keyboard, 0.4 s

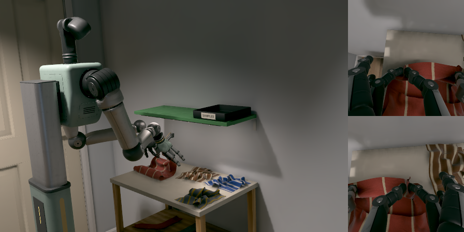R -55 625 2040, 36 86 35, 70 0 -72, 0, tips 0 -7 146, 23 78 145, 0 9 148, -23 78 145. L -143 625 2137, 36 87 33, 68 0 -73, 0, tips 0 5 146, 23 -78 145, 0 -13 147, -23 -78 145. Base. Camera 701, -1 18 98, 100 6 0

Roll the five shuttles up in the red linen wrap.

R> a22 r7 s22 i2 l3 L> a22 r7 s22 i2 l3
